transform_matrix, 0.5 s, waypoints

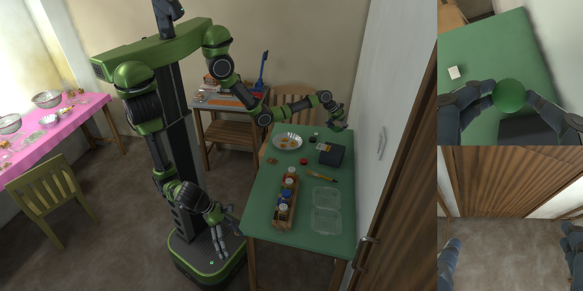R 524 -298 242, 69 -13 -72, 27 -87 41, 126, tips 0 -75 146, 12 74 147, -12 74 147. L 500 700 124, 3 31 -95, 100 -8 1, 36, tips 0 27 145, 12 -26 147, -12 -26 146. Base. Camera 919 -687 1091, -57 56 -61, 76 64 -11
right matrix: 0.676 0.271 0.685 0.524 0.477 -0.869 -0.127 -0.298 0.561 0.413 -0.717 0.242; gripper: 0.126; thumb: 0.000 -0.075 0.146; index: 0.012 0.074 0.147; middle: -0.012 0.074 0.147
left matrix: 0.078 0.996 0.034 0.500 0.947 -0.085 0.310 0.700 0.312 0.008 -0.950 0.124; gripper: 0.036; thumb: 0.000 0.027 0.145; index: 0.012 -0.026 0.147; middle: -0.012 -0.026 0.146
base: 0.000 0.000 0.000

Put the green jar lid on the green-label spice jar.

right matrix: 0.676 0.271 0.686 0.524 0.477 -0.870 -0.126 -0.299 0.562 0.412 -0.717 0.241
left matrix: 0.160 0.986 0.054 0.491 0.937 -0.169 0.305 0.565 0.310 0.002 -0.951 0.139; gripper: 0.022; thumb: 0.000 0.017 0.142; index: 0.012 -0.017 0.145; middle: -0.012 -0.019 0.145
